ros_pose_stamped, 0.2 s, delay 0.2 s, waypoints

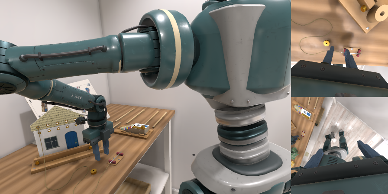R 251 -131 477, 0 0 -100, 0 -100 0, 110. L 267 373 55, 1 0 -100, 59 -81 0, 34. Base. Camera -331 387 438, 91 -31 -27, -34 -94 -5
right_pose: {position: {x: 0.2507, y: -0.1306, z: 0.4775}, orientation: {x: -1.000, y: 0.000, z: 0.000, w: 0.001}}
right_gripper: {position: 0.1100}
left_pose: {position: {x: 0.2665, y: 0.3733, z: 0.0552}, orientation: {x: 0.950, y: 0.311, z: 0.004, w: 0.000}}
left_gripper: {position: 0.0345}
base: {forward: 0.0000, left: 0.0000, turn_left: 0.000}

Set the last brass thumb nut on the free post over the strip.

right_pose: {position: {x: 0.2509, y: -0.1307, z: 0.4774}, orientation: {x: -1.000, y: 0.000, z: -0.001, w: 0.001}}
left_pose: {position: {x: 0.2420, y: 0.4089, z: 0.0502}, orientation: {x: 0.928, y: 0.371, z: 0.003, w: -0.002}}
base: {forward: 0.0005, left: -0.0005, turn_left: 0.000}
